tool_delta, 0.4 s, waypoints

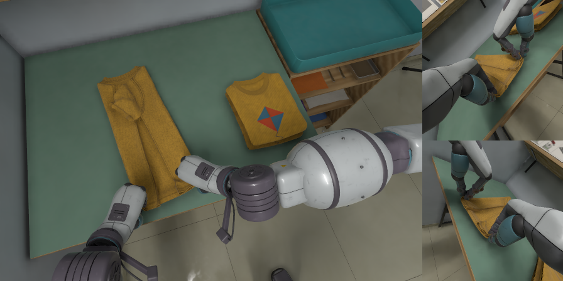R -31 670 158, -6 99 12, -83 -12 54, 0, tips 19 48 154, 25 64 155, 6 62 154. L -173 669 85, -5 99 12, -7 12 -99, 0, tips 15 -51 153, 27 -65 155, 6 -63 155. Base. Camera 721, 2 93 38, 100 -2 0

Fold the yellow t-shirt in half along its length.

R506490497500500501500t505530488i504479492m501492496 L506510497500500499500t509473490i502522491m501509495
